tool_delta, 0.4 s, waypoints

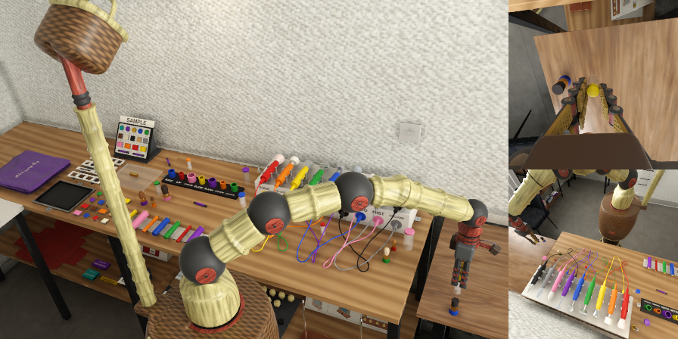R 533 1282 1133, -1 100 0, 52 1 86, 21. Base. Camera 1319, -6 57 82, 99 11 0

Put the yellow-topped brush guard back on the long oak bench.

R509499390500500500496 B500500500
